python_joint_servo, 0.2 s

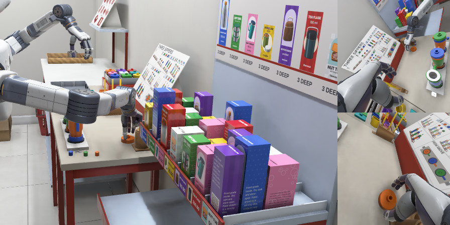R joints 81 33 -92 89 85 -46 -4, 591 -40 886, 0 0 -100, 50 87 0, 66, tips 15 6 124, 24 87 125, 6 87 125, -10 41 66, -21 39 60. L joints 99 79 -64 116 108 -84 1, 433 310 1161, -1 0 -100, -77 64 1, 57, tips 15 -10 125, 24 -82 125, 6 -83 125, -9 -40 66, -21 -39 59. Torso joints 668. Base. Camera 228 -1577 1471, 32 90 -29, 95 -32 5
right.servo_j([1.410, 0.577, -1.600, 1.561, 1.479, -0.805, -0.074])
right.gripper.move(0.066)
right.move_thumb(0.015, 0.006, 0.124)
right.move_index(0.024, 0.087, 0.125)
right.move_middle(0.006, 0.087, 0.125)
right.move_ring(-0.010, 0.041, 0.066)
right.move_little(-0.021, 0.039, 0.060)
left.servo_j([1.727, 1.385, -1.112, 2.018, 1.879, -1.462, 0.026])
left.gripper.move(0.057)
left.move_thumb(0.015, -0.010, 0.125)
left.move_index(0.024, -0.082, 0.125)
left.move_middle(0.006, -0.083, 0.125)
left.move_ring(-0.009, -0.040, 0.066)
left.move_little(-0.021, -0.039, 0.059)
torso.move(0.668)
base.move(0.000, 0.000, 0.000)

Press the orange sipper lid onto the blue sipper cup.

right.servo_j([1.385, 0.571, -1.607, 1.551, 1.460, -0.784, -0.075])
left.move_thumb(0.015, -0.011, 0.125)
left.move_index(0.024, -0.083, 0.125)
left.move_ring(-0.010, -0.040, 0.066)
left.move_little(-0.022, -0.039, 0.059)
